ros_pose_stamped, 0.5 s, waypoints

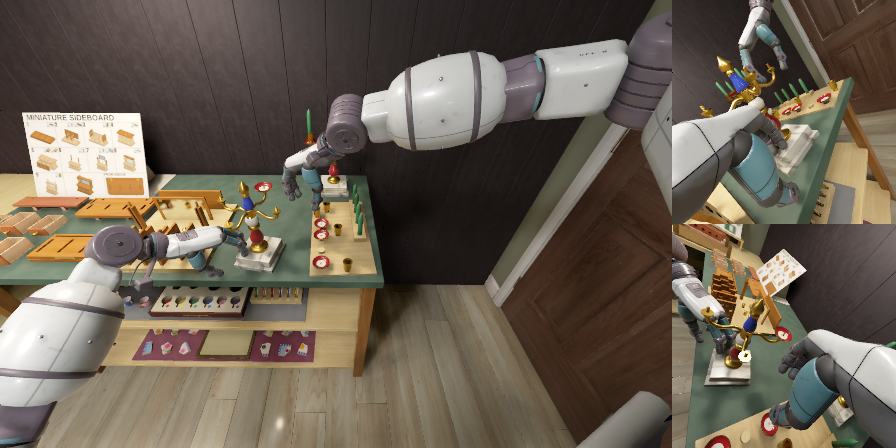R 769 -190 187, 3 2 -100, 91 42 4, 56, tips 21 20 153, 34 96 154, 9 96 155. L 770 40 43, 13 -34 -93, -30 88 -36, 61, tips 22 -17 153, 30 -99 155, 6 -99 155. Base. Head -24 40. Camera 216 -35 566, 71 -32 -63, -41 -91 0
right_pose: {position: {x: 0.7690, y: -0.1900, z: 0.1874}, orientation: {x: 0.537, y: 0.843, z: 0.019, w: 0.008}}
right_gripper: {position: 0.0558}
right_thumb: {thumb_x: 0.0211, thumb_y: 0.0200, thumb_z: 0.1534}
right_index: {index_x: 0.0342, index_y: 0.0960, index_z: 0.1545}
right_middle: {middle_x: 0.0094, middle_y: 0.0964, middle_z: 0.1547}
left_pose: {position: {x: 0.7695, y: 0.0404, z: 0.0429}, orientation: {x: -0.160, y: 0.970, z: -0.180, w: 0.037}}
left_gripper: {position: 0.0611}
left_thumb: {thumb_x: 0.0215, thumb_y: -0.0173, thumb_z: 0.1532}
left_index: {index_x: 0.0297, index_y: -0.0989, index_z: 0.1549}
left_middle: {middle_x: 0.0058, middle_y: -0.0987, middle_z: 0.1548}
base: {forward: 0.0000, left: 0.0000, turn_left: 0.000}
head: {pan: -0.422, tilt: 0.690}

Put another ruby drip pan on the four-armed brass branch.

right_pose: {position: {x: 0.7067, y: -0.1713, z: 0.1294}, orientation: {x: 0.674, y: 0.739, z: 0.016, w: 0.012}}
right_thumb: {thumb_x: 0.0212, thumb_y: 0.0193, thumb_z: 0.1534}
right_index: {index_x: 0.0342, index_y: 0.0953, index_z: 0.1544}
right_middle: {middle_x: 0.0094, middle_y: 0.0958, middle_z: 0.1546}
left_pose: {position: {x: 0.7692, y: 0.0408, z: 0.0260}, orientation: {x: -0.160, y: 0.974, z: -0.161, w: 0.025}}
left_gripper: {position: 0.0462}
left_thumb: {thumb_x: 0.0215, thumb_y: -0.0167, thumb_z: 0.1532}
left_index: {index_x: 0.0297, index_y: -0.0987, index_z: 0.1549}
left_middle: {middle_x: 0.0066, middle_y: -0.0898, middle_z: 0.1550}
base: {forward: -0.0001, left: 0.0000, turn_left: 0.000}
